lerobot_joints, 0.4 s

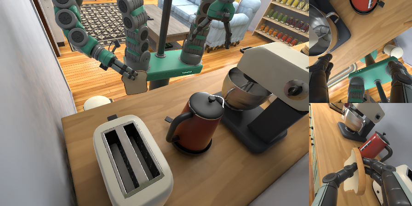R joints 58 3 16 31 34 25 -76, 431 -343 177, 58 72 -37, 74 -29 60, 7, tips 0 -13 145, 12 11 146, -12 11 146. L joints -32 3 1 15 -1 36 93, 436 -15 299, 0 0 -100, -48 -88 0, 126, tips 0 75 145, 12 -74 147, -12 -74 147. Camera 931 -470 582, -60 29 -74, 34 94 10
{"right_j1.pos": 57.5, "right_j2.pos": 3.2, "right_j3.pos": 15.6, "right_j4.pos": 31.2, "right_j5.pos": 33.9, "right_j6.pos": 24.7, "right_j7.pos": -75.7, "right_grip.pos": 6, "right_thumb_x.pos": 0.0, "right_thumb_y.pos": -13.1, "right_thumb_z.pos": 144.9, "right_index_x.pos": 11.5, "right_index_y.pos": 11.0, "right_index_z.pos": 146.2, "right_middle_x.pos": -11.5, "right_middle_y.pos": 11.1, "right_middle_z.pos": 145.8, "left_j1.pos": -32.0, "left_j2.pos": 3.4, "left_j3.pos": 0.6, "left_j4.pos": 15.2, "left_j5.pos": -1.4, "left_j6.pos": 36.3, "left_j7.pos": 92.9, "left_grip.pos": 100, "left_thumb_x.pos": 0.0, "left_thumb_y.pos": 75.2, "left_thumb_z.pos": 145.4, "left_index_x.pos": 11.5, "left_index_y.pos": -74.1, "left_index_z.pos": 146.5, "left_middle_x.pos": -11.5, "left_middle_y.pos": -74.1, "left_middle_z.pos": 146.5}

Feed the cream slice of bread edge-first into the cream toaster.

{"right_j1.pos": 55.0, "right_j2.pos": 1.3, "right_j3.pos": 11.6, "right_j4.pos": 29.4, "right_j5.pos": 46.8, "right_j6.pos": 24.4, "right_j7.pos": -54.9, "right_grip.pos": 4, "right_thumb_x.pos": 0.0, "right_thumb_y.pos": -11.0, "right_thumb_z.pos": 145.0, "right_index_x.pos": 11.5, "right_index_y.pos": 10.8, "right_index_z.pos": 146.2, "right_middle_x.pos": -11.5, "right_middle_y.pos": 10.8, "right_middle_z.pos": 145.8, "left_j1.pos": -32.0, "left_j2.pos": 3.4, "left_j3.pos": 0.7, "left_j4.pos": 15.2, "left_j5.pos": -1.4, "left_j6.pos": 36.3, "left_j7.pos": 92.9, "left_grip.pos": 100, "left_thumb_x.pos": 0.0, "left_thumb_y.pos": 75.2, "left_thumb_z.pos": 145.4, "left_index_x.pos": 11.5, "left_index_y.pos": -74.1, "left_index_z.pos": 146.5, "left_middle_x.pos": -11.5, "left_middle_y.pos": -74.1, "left_middle_z.pos": 146.5}
